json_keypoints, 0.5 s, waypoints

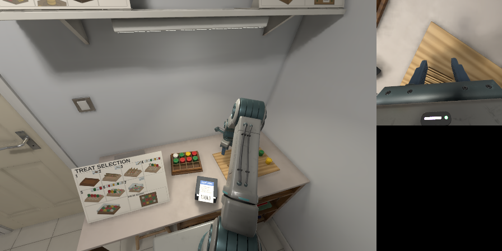R 571 -271 92, 0 0 -100, 63 -77 0, 50. Base. Head -14 40. Camera 6 129 856, 74 -19 -64, -24 -97 0
{"arm": {"points": [571.6, -270.6, 211.9, 549.4, -244.0, 91.9, 593.4, -297.9, 91.9]}, "base": [0.0, 0.0, 0.000], "head": [-0.245, 0.698]}

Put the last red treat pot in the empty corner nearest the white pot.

{"arm": {"points": [551.0, -479.4, 201.3, 528.9, -453.0, 81.2, 572.9, -506.9, 81.4]}}
